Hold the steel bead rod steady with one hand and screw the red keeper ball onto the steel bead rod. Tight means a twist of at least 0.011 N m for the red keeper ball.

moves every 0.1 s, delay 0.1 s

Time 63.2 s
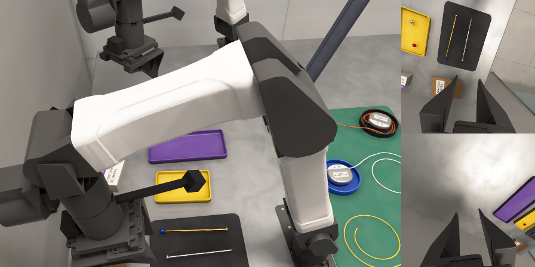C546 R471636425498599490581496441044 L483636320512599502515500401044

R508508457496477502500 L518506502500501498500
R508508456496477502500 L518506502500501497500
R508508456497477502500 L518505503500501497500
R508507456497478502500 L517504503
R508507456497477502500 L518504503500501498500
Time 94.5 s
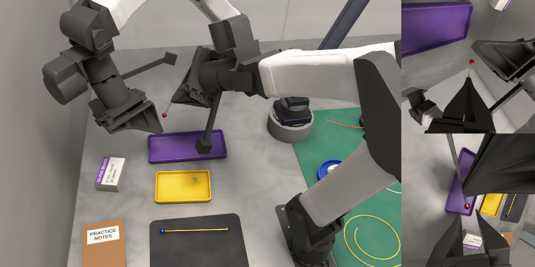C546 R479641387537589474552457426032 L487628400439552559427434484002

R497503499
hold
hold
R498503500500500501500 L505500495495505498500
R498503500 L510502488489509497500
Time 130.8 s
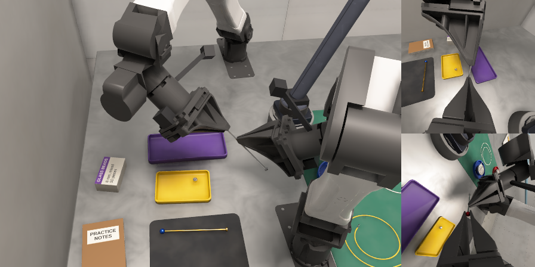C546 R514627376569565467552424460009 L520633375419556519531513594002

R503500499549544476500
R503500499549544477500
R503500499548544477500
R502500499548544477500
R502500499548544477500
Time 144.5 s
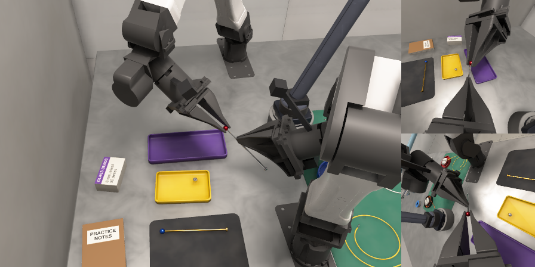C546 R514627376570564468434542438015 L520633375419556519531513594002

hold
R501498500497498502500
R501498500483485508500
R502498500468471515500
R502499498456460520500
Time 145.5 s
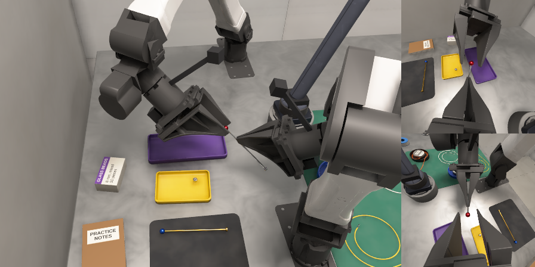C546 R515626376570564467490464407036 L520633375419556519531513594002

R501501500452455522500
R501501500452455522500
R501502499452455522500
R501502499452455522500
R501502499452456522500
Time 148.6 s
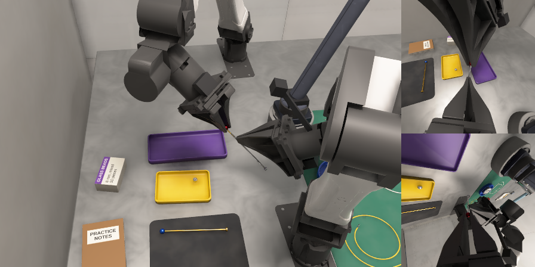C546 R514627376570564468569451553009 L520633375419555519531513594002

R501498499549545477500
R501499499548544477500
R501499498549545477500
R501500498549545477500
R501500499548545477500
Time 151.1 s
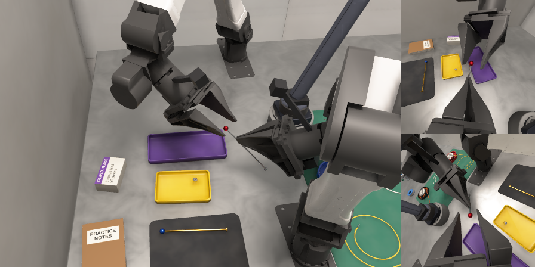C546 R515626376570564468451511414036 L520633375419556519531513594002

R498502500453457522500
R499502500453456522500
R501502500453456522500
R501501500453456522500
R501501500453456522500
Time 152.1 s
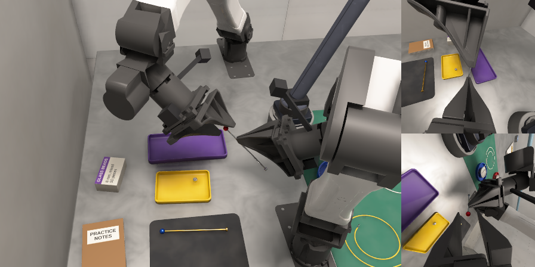C546 R515627376570564468569427504036 L520633375419556519531513594002

R500496500451455522500
R501496500451456522500
R501498500452456522500
R501499500452456522500
R501500500452456522500
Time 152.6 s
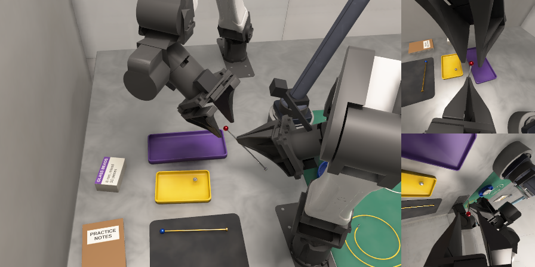C546 R514627376570564468552485584036 L520633375419556519531513594002

R501499501460464518500
R502499500475478511500
R502498500489490505500
hold
hold
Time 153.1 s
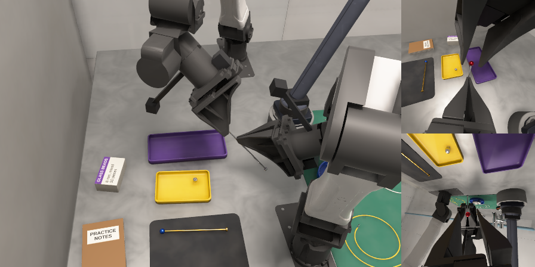C546 R514627376570564468515531594036 L520633375419556519531513594002

R500499501499500500497
R501499501499500500496
hold
R499498500500500500497
hold
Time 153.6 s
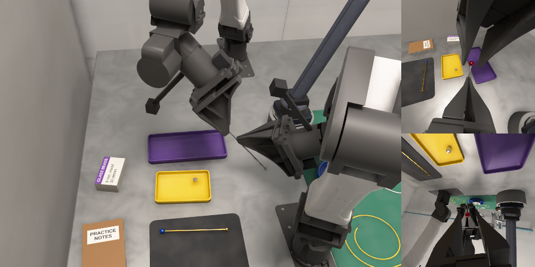C546 R514627376570564468515531594029 L520633375419556519531513594002

R501498500499500500497
R501499499499500500500
R501499499499500500497
R499499500500500500500
R500499500500500500497
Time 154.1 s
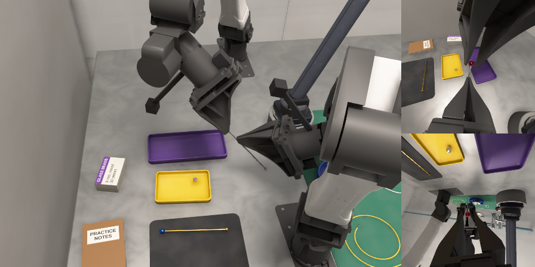C546 R515627376570564468515531594023 L520633375419556519531513594002

hold
R499498500500500500497
hold
R501499499499500500497
hold
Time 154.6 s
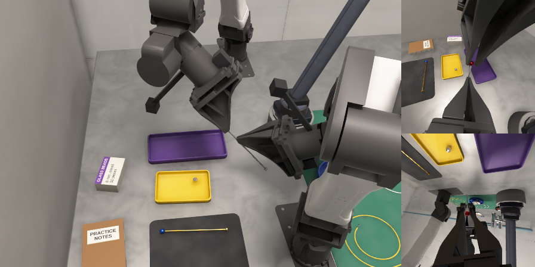C546 R514627376570564468515531594017 L520633375419556519531513594002

R499500500500500500497
hold
R501499500500500500497
hold
hold
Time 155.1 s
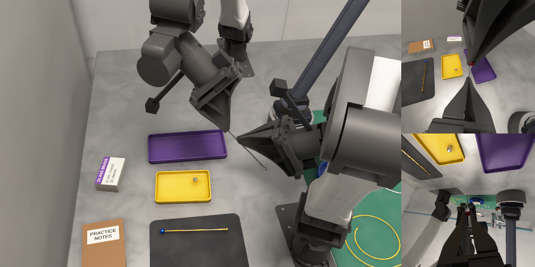C546 R515627376570564468514531594009 L520633375419556519531513594002

R500500500509508496500
R500499500524522489500
R499499500538535483500
R499499500545541480500
R499499500547544478500
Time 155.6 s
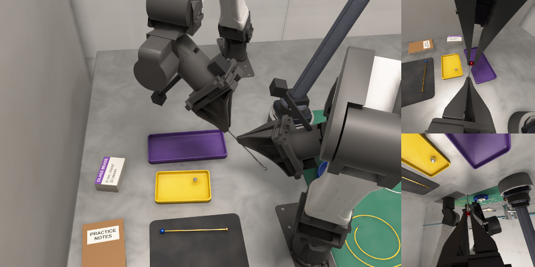C546 R515627376570564468542500591009 L520633375419555519531513594002

R501499500548544478500
R501500500549544477500
R501500500549545477500
R501499501549545477500
R502499501550545476500
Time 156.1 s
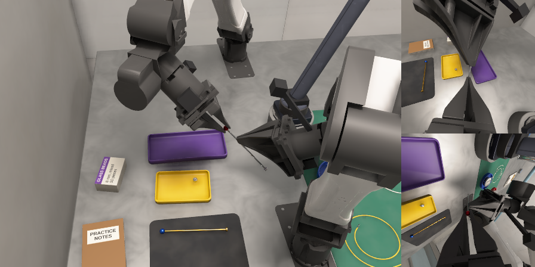C546 R514627376569564467571432516009 L520633375419556519531513594002

R502499501550545476500
R502499501550544476500
R502499501549544476500
R503499501550545476500
R503500501550545476500
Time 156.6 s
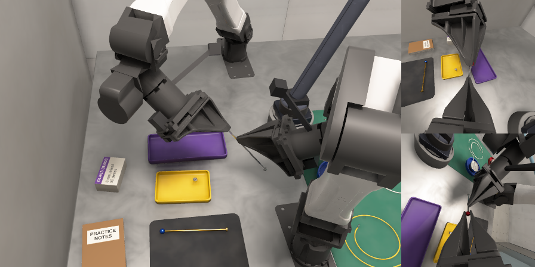C546 R514627376569565467526436428009 L520633375419556519531513594002

R503499500549544476500
R503499500548544477500
R503500500548544477500
R503500500548544477500
R503500500548544477500
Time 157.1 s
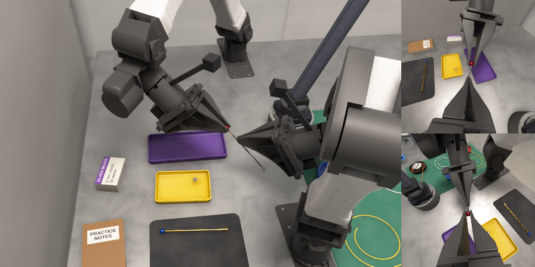C546 R514627376569564468461495408009 L520633375419556519531513594002

R502501500540537481500
R501501500525522488500
hold
R501500501503503498500
hold
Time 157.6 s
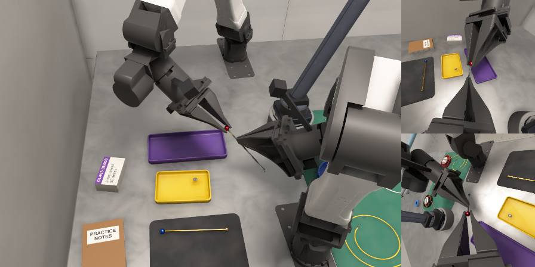C546 R514627376570564468434541437009 L520633375419556519531513594002

hold
R502500500501500500531
hold
hold
hold
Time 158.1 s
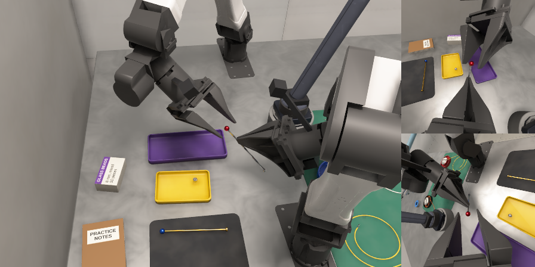C546 R515627376570564468434541437040 L520633375419556519531513594002

R497497502497500501500
R491492506492498503500
R484487510487495506500
R476483513482494509500
R470482517480494510500
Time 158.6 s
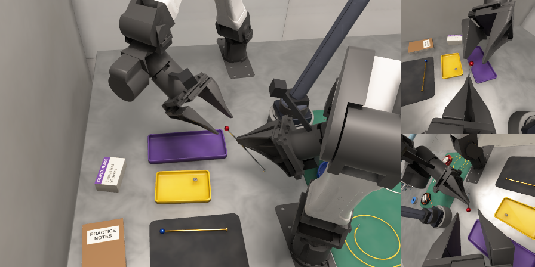C546 R510624379568564463435529430040 L520633375419556519531513594002

R468484520479494511500
R466486522480494512500
R466488524480494513500
R464489526481494513500
R461490528481494514500
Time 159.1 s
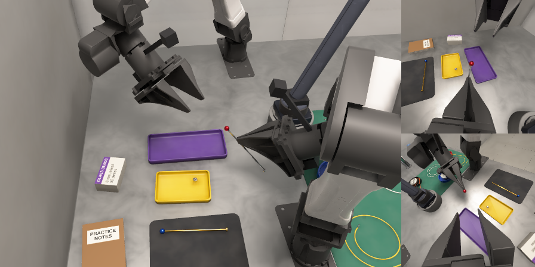C546 R496620388561563451439496420040 L520633375419556519531513594002

R459492529482494514500
R458497529484494514500
R463501527487495511500
R470502523490496509500
R479501517493498506500
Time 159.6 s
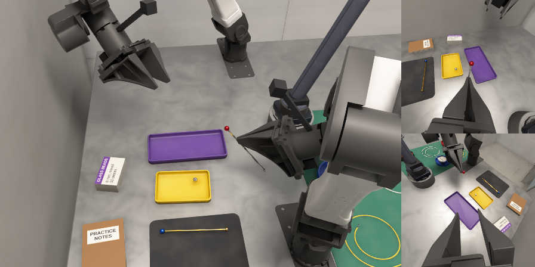C546 R481618399553562443449469420040 L520633375419556519531513594002

R488500510
R494500504498500501500
hold
R498500500499500500500
hold
R499500500
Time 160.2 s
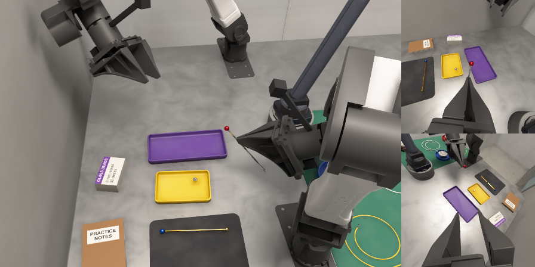C546 R477619403551562440452463420040 L520633375419556519531513594002

L498499495501497500500
L495498485503490499500
L492497476505484497500
L491496472507481496500
L492496472508479496500
L494497473508478496500
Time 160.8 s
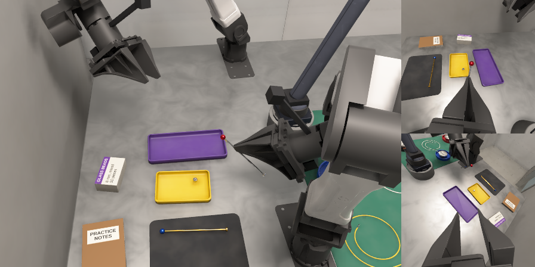C546 R477619403551562440452463420040 L517633367419558507513506599002

L494497474508478496500
L494498475508478497500
L493498476508478497500
L493498477508478497500
L494498479508478497500
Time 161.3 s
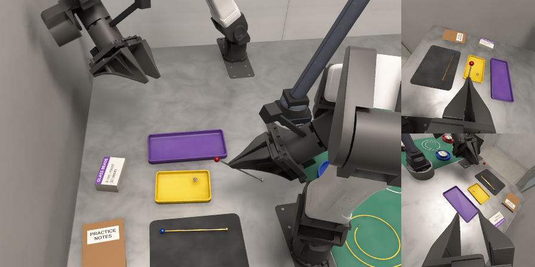C546 R477619403551562440452463420040 L515632357422562490484496599002

L496498481508478497500
L496498482508478498500
L496499483508478498500
L496500484508478498500
L497501484507478498500
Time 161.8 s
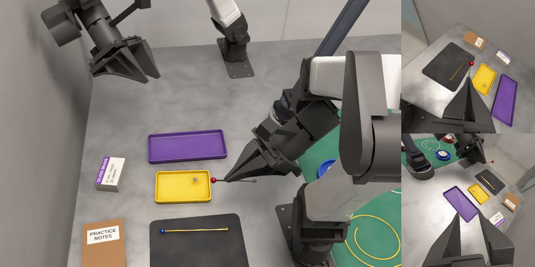C546 R477619403551562440452463420040 L512631348432567472450485585002

L497502485507478498500
L496502486507478499500
L496502487508478499500
L496503488508477499500
L496503489508477499500
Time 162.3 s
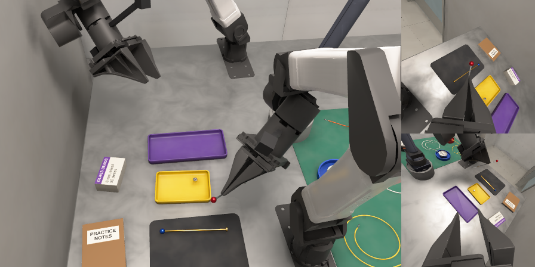C546 R477619403551562440452463420040 L510632341444572459425478563002

L496504490507477499500
L497504491507478499500
L498504492507477500500
L499504493507477500500
L499504493507477500500
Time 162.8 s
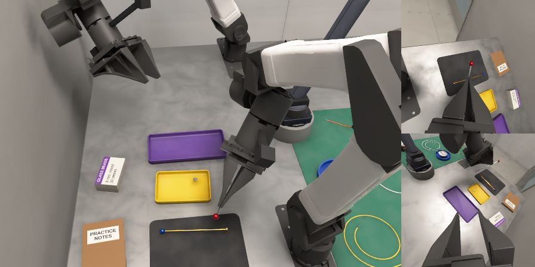C546 R477619403551562440452463420040 L509634337459577451410474535002

L499504493507478500500
L498504493507478500500
L498505494507477500500
L498505494507477500500
L499505495507477501500
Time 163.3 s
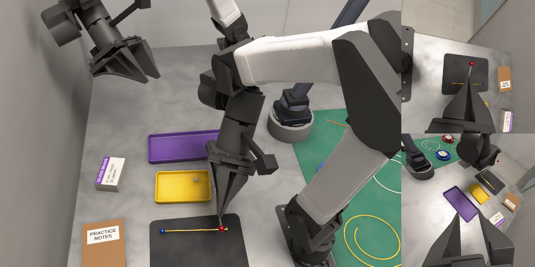C546 R477619403551562440452463420040 L509635334476582448404473501002

L499505496507477501500
L499505497507477501500
L499505497507477501500
L499505497506477501500
L498505497506477500500
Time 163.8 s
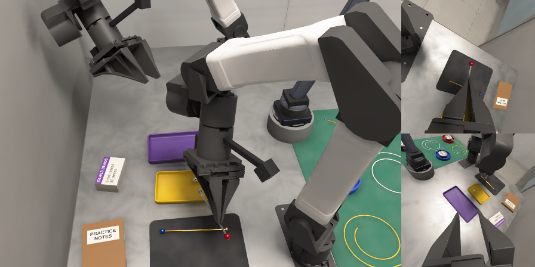C546 R477619403551562440452463420040 L509638332494587452411473463002

L498505497506477500500
L498504497507477501500
L498504497507478501500
L498505498506478501500
L498505499506477501500
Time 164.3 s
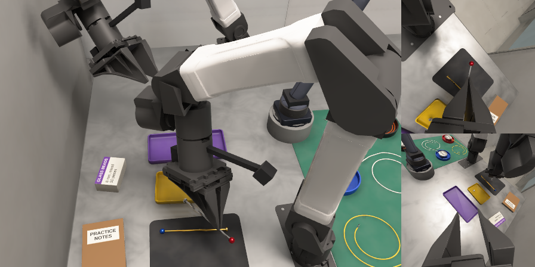C546 R477619403551562440452463420040 L508640330507591460426477436002

L499506499506477501500
L499506499506477501500
L499506499506477501500
L498505499507477501500
L498505499507477501500
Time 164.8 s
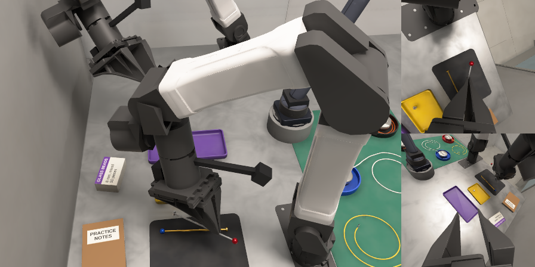C546 R477619403551562440452463420040 L508642330517594472452483414002

L499505499507477501500
L499505498506477501500
L499504498505481501500
hold
hold
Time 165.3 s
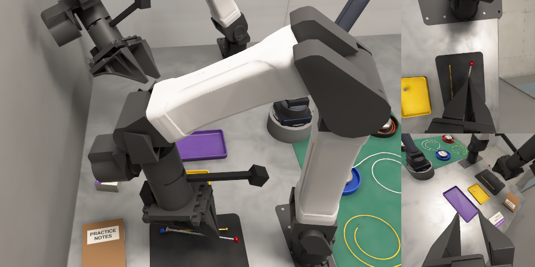C546 R477619403551562440452463420040 L508644329523596487483491402002

hold
hold
L499503501503491501500
L499505500505484501500
L500508500506480501500
L501512500506481501500
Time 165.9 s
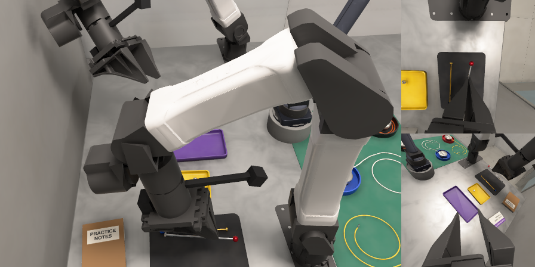C546 R477619403551562440452463420040 L507645328523597495497495400002

L501520501504486500500
L501527501
L500526501
L500519500
L500512500
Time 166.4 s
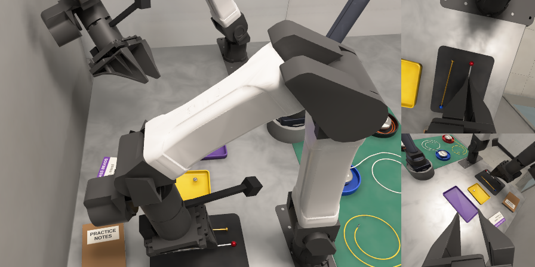C546 R477619403551562440452463420040 L507654329522597502512499401002

L501508501501499500500
L501506501
hold
L501502500
hold
L501502501500500499520
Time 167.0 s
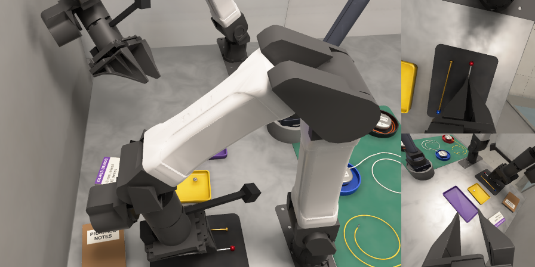C546 R477619403551562440452463420040 L507656329522598502512500401002

hold
L501502500
L500502500501499500500
L500501501
L501495500
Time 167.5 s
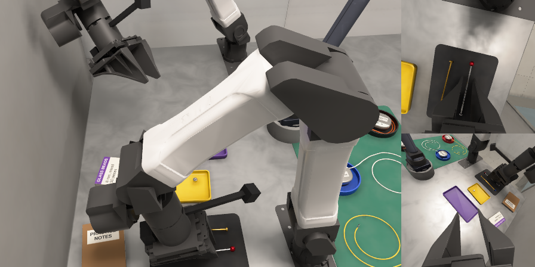C546 R477619403551562440452463420040 L507656329522597502512500401022

L501489499
L500482501500500500500
L498478502
L498477503
L498480504
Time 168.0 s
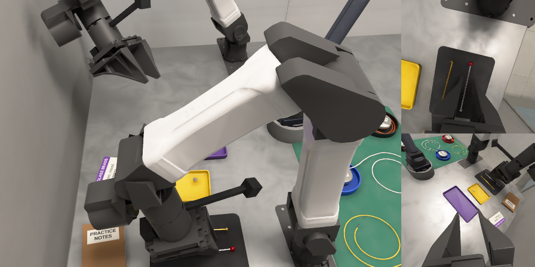C546 R477619403551562440452463420040 L508652329523597503512500401022

L499487504
hold
hold
hold
hold
L496498511502505503497
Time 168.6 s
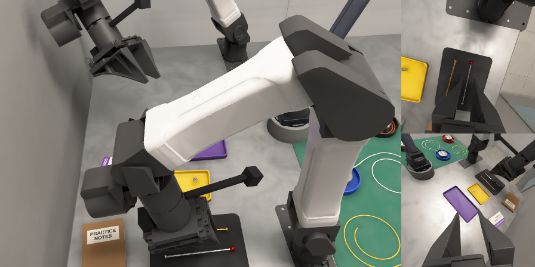C546 R477619403551562440452463420040 L508647330523597502512500401022

L493498521503510506497
L491498530504515508500
L490499533505517509500
L491499534505518509500
L492499533505519509500
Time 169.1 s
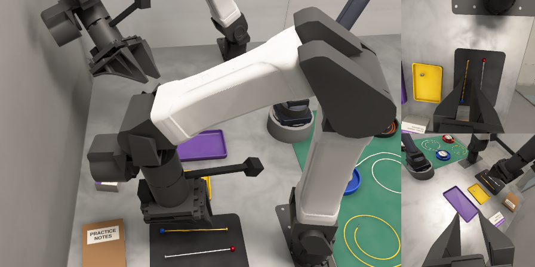C546 R477619403551562440452463420040 L505647340515599504495505400019

L494499532505520509500
L494500531505520509500
L494502529505520509500
L495503526505520509500
L496504523505520509500
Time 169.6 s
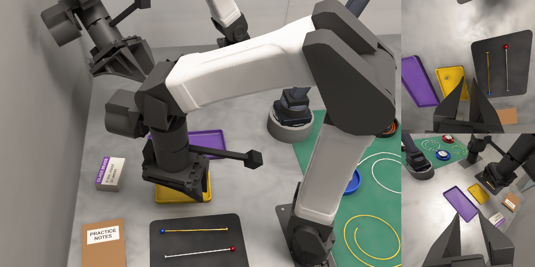C546 R477619403551562440452463420040 L501647354502600509463509408019

L496504522506520508500
L497503521506520508500
L497502519506520509500
L498502517505520509500
L498503516505520509500
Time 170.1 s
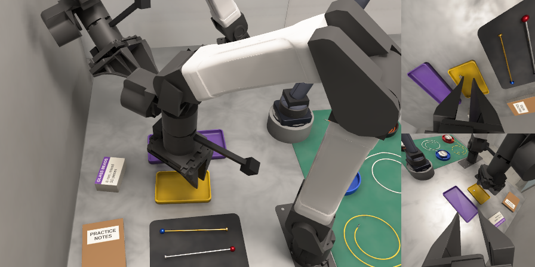C546 R477619403551562440452463420040 L500649362493598517436509424019

L499504514505520508500
L499504511505520508500
L499504508506520509500
L500504507506520509500
L500504506506519509500
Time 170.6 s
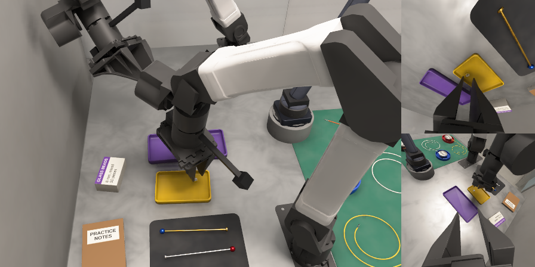C546 R477619403551562440452463420040 L499650367488596526418505443019

L501503505505518508500
L501502502504513506500
L501501501
hold
hold
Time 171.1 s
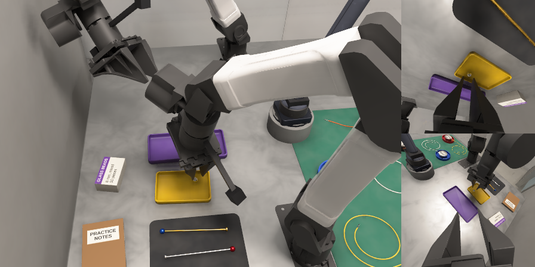C546 R477619403551562440452463420040 L499651368486593534408500460019

hold
L499506502500501500500
L498511503
L498513503
L499512502
hold
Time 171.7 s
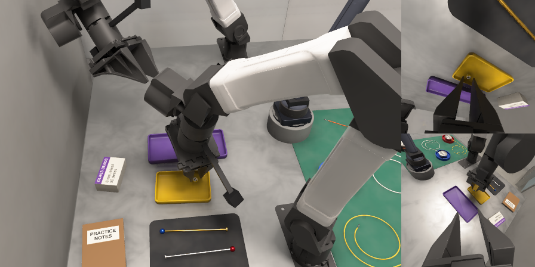C546 R477619403551562440452463420040 L498655369485593534408500461019

L500505501
hold
L501502500499500499500
hold
hold
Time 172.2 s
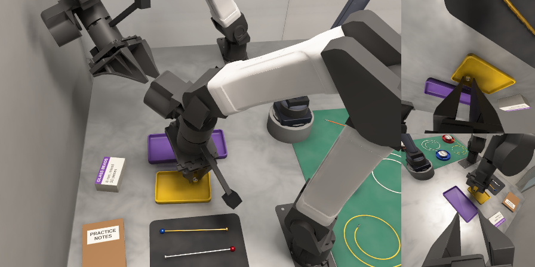C546 R477619403551562440452463420040 L498656369486593534408500461019

hold
L500501501500500500497
hold
L500501500500500500497
hold
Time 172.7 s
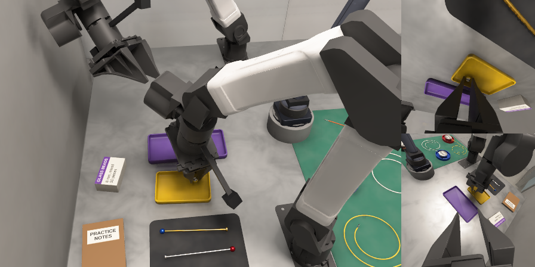C546 R477619403551562440452463420040 L498656369486593534408500461013

L501501500500500500497
hold
L501501500500501500497
hold
hold
hold
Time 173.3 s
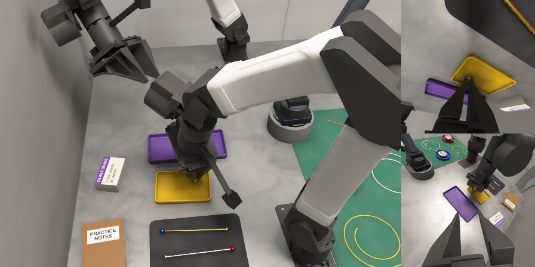C546 R477619403551562440452463420040 L498656369486593534408500461009

L501493498499505499500
L502485495498511499500
L507479492498516500500
L511477490498519501500
L518481487498521501500
L522486484499521500500
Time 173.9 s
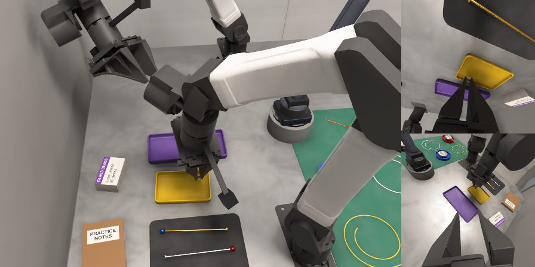C546 R477619403551562440452463420040 L501649366493594533402500479009

L527493482499521500500
L532500482500521500500
L532508482500521499500
L529513484500521499500
L523519488501521499500
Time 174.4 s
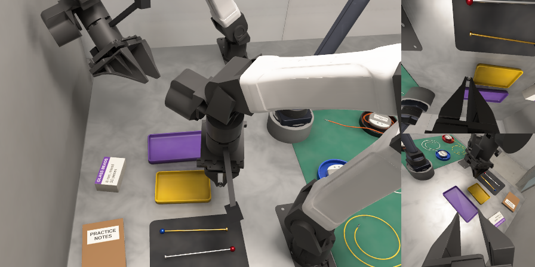C546 R477619403551562440452463420040 L513648358503594533401500511009

L517522491501519500500
L512521495501516500500
L507517497501511500500
L503510499501506500500
hold
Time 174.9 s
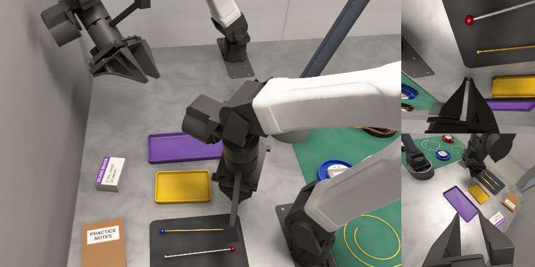C546 R477619403551562440452463420040 L519656355511594532406500534009

hold
L501502499
hold
hold
L501502500
L501503500
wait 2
L501503500500500499513
hold
